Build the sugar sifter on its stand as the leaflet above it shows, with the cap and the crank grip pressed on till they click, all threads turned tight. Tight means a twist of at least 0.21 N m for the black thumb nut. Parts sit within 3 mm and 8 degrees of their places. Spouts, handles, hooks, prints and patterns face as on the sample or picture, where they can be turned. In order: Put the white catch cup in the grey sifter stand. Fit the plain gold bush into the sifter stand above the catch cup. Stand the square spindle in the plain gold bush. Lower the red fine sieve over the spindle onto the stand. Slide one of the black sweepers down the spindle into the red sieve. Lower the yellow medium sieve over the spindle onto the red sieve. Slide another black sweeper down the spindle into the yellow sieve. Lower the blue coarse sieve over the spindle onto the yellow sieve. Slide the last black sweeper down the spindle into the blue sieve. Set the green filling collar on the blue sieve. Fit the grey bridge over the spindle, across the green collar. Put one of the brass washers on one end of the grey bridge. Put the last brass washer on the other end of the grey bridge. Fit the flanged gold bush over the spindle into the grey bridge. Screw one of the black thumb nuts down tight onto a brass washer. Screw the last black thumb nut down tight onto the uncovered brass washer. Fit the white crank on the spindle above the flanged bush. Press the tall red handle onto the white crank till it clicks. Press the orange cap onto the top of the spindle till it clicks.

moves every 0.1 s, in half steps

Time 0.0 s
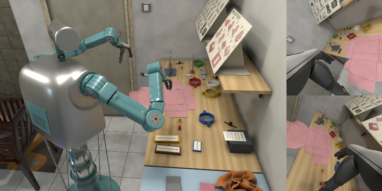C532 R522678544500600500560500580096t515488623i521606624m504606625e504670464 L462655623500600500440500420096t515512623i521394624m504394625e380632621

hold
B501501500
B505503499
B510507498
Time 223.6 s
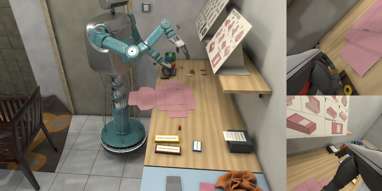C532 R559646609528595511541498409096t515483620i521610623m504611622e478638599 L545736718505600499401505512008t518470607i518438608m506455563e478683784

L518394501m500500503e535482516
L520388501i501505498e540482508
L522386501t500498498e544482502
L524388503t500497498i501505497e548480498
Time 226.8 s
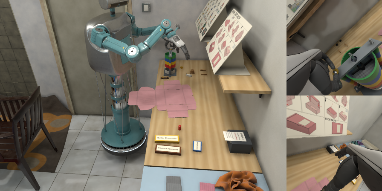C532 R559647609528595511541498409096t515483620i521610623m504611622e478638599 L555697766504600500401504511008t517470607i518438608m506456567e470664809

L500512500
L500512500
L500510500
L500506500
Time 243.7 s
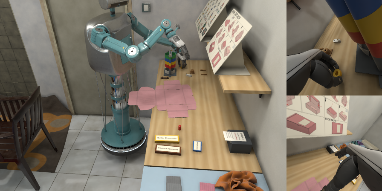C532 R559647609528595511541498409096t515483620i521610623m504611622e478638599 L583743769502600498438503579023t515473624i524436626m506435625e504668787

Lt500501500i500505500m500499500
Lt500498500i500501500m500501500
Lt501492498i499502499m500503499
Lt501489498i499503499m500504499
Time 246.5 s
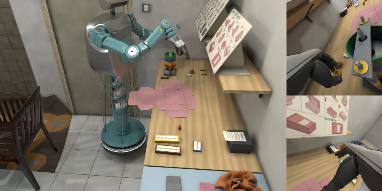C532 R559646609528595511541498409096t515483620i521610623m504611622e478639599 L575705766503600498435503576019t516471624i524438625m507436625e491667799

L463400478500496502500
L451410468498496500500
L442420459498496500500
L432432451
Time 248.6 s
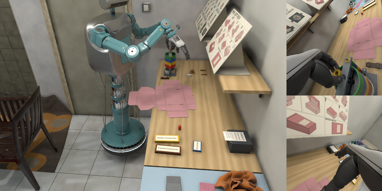C532 R559647609528595511541498409096t515483620i521610623m504611622e478638599 L552687748504600499432504573019t516471624i524438625m507436625e480666804

L500512500
L500512500
L500512500
L500510500
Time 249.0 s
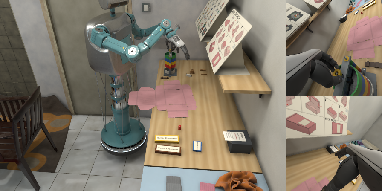C532 R559647609528595511541498409096t515483620i521610623m504611622e478638599 L552690748504600499432504573019t516471624i524438625m507436625e479667804

L500510500
L500512500
L500512500
L500510502
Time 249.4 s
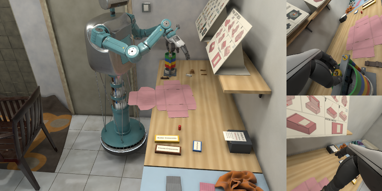C532 R559647609528595511541498409096t515483620i521610623m504611622e478638599 L552692748504600499432504573019t516471624i524438625m507436625e478668804

L500508502
L500506500
L500506498
L500506500
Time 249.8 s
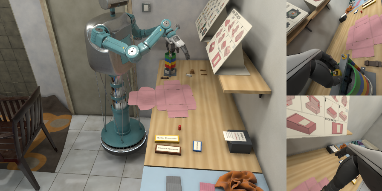C532 R559647609528595511541498409096t515483620i521610623m504611622e478638599 L552694748504600499432504573019t516471624i524438625m507436625e478668803

L500508500
L500512500t501487496
L500498500
hold
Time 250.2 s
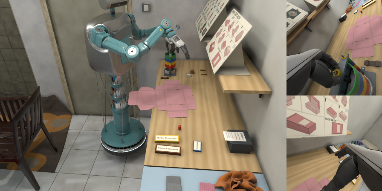C532 R559647609528595511541498409096t515483620i521610623m504611622e478638599 L552694749504600499432504573019t516471624i525438625m507436625e477669803

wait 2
L500500500
hold
L500498500
L500492500
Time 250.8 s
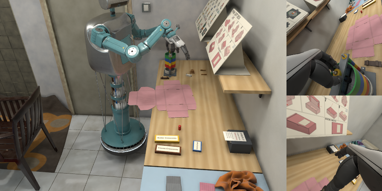C532 R559647609528595511541498409096t515483620i521610623m504611622e478638599 L552694749504600499432504573019t516471624i525438625m507436625e478668803

L500488500
hold
hold
hold
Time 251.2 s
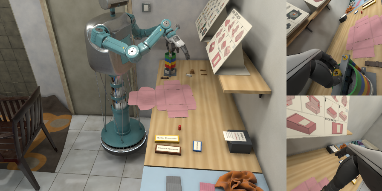C532 R559647609528595511541498409096t515483620i521610623m504611622e478638599 L552692749504600499432504573019t516471624i525438625m507436625e478668804

L500502502500498498500
L498504502
L496506500
L498506500500500498500
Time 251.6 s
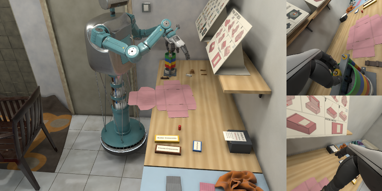C532 R559647609528595511541498409096t515483620i521610623m504611622e478638599 L552693749505600499431504572019t516471624i525438625m507436625e477668804

L500506500
L500504500
L500506500
L500506500
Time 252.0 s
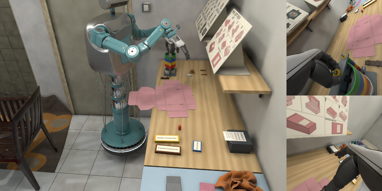C532 R559647609528595511541498409096t515483620i521610623m504611622e478638599 L552694749506600499431505572019t516471624i525438625m507436625e476669803

L500508500
L500510500
L500498500
hold
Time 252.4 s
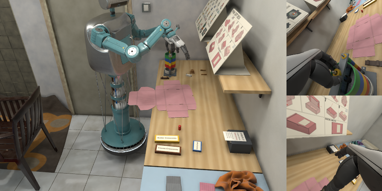C532 R559647609528595511541498409096t515483620i521610623m504611622e478638599 L552694749506600499431505572019t516471624i525438625m507436625e476669803

L500500500
hold
hold
hold
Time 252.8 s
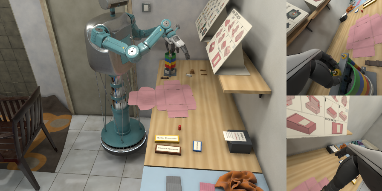C532 R559647609528595511541498409096t515483620i521610623m504611622e478638599 L552694749506600499431505572019t516471624i525438625m507436625e476669803

Lt500492498i499504499m500504499
Lt500499500i500501500m500501500
Lt500501500i500499500m500499500
Lt500501500i500498500m500498500
Lt500502500i500498500m500498500
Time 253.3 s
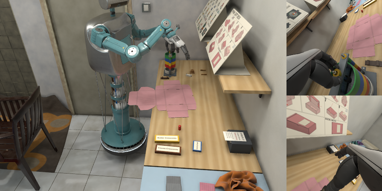C532 R559647609528595511541498409096t515483620i521610623m504611622e478638599 L552694749506600499431505572023t515473624i525436625m507434625e476669803

Lt500502500i500497500m500497500
Lt500505500i500494500m500495500
Lt500504500
Li499496500
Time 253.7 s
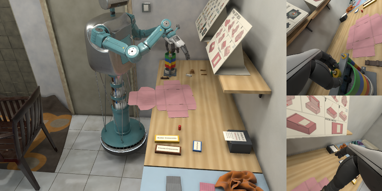C532 R559647609528595511541498409096t515483620i521610623m504611622e478638599 L552694749506600499431505572032t515477624i525431625m507430625e476669803

hold
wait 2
L498498500
L498496498
hold
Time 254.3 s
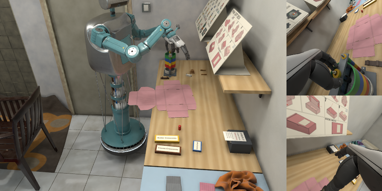C532 R559647609528595511541498409096t515483620i521610623m504611622e478638599 L552694749505600499431505572034t515477624i524429625m507429625e476669803

hold
hold
Lt500495500i500504500m500505500
hold
Li500504500m500505500
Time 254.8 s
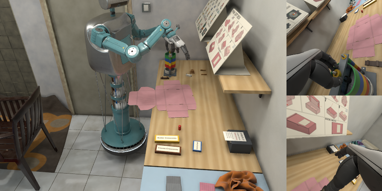C532 R559647609528595511541498409096t515483620i521610623m504611622e478638599 L552694748506600499431505572025t515473624i524433625m507433626e476669803

Lt500496500i500504500m500505500
Li500504500m500503500
Lt500502500i500505500m500500499
Li500505500m500500499
Li500505500
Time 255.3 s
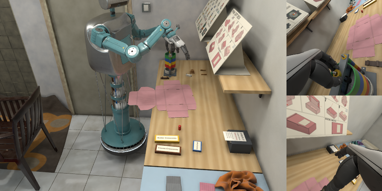C532 R559647609528595511541498409096t515483620i521610623m504611622e478638599 L552694748506600499431505572023t515474624i524438625m507434625e476669803

Lt500497500i500501500m500502500
Lt500492499i499502499m500504499
Lt500493499i499501499m500503499
Li499502499
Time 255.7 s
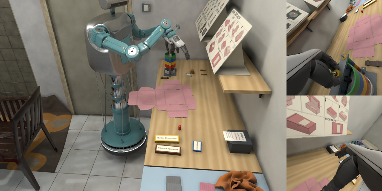C532 R559647609528595511541498409096t515483620i521610623m504611622e478638599 L552694748506600499431505572021t515472624i524438625m507435625e476669803

Lt501493499i500503499m499503499
Lt501492498i500504499m499504499
hold
Lt500491498i499505499m500506499
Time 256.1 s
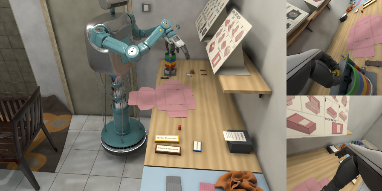C532 R559647609528595511541498409096t515483620i521610623m504611622e478638599 L552694748505600499431505572020t515472624i524439625m506435625e476669803

Lm500506498
hold
L500494502
L502490502
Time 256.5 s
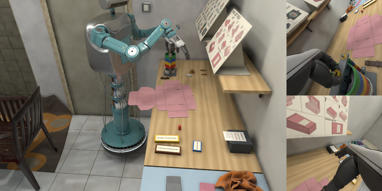C532 R559647609528595511541498409096t515483620i521610623m504611622e478638599 L552693749505600499431505572020t515472624i524439625m506436625e476669804

hold
hold
hold
L498500500504500498500
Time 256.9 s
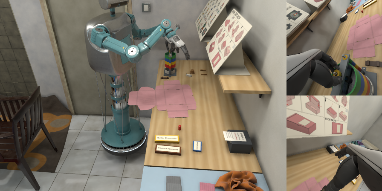C532 R559647609528595511541498409096t515483620i521610623m504611622e478638599 L552692749506600499431505572020t515472624i524439625m506436625e477668804

L498502496508500496500
L498504494508500494500
L498504496506500496500
L498506498
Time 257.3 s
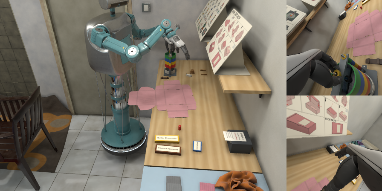C532 R559647609528595511541498409096t515483620i521610623m504611622e478638599 L551693748508600504431503573020t515472624i524439625m506436625e477668804

hold
L500506500
L500506500
L500508500
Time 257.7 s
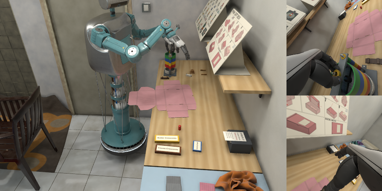C532 R559646609528595511541498409096t515483620i521610623m504611622e478638599 L552694748508600504431503573020t515472624i524440625m506436625e477668804

L500500500t500489497
Lt500488497
hold
hold
